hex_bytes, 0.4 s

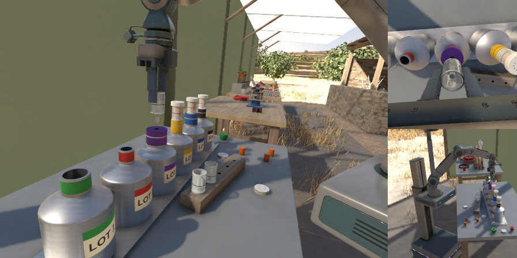R -89 72 534, 0 100 0, 35 0 94, 35. Base. Camera 338, 2 27 96, 100 -6 0

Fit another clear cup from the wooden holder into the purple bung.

8187FD8F7800800800B73800800800
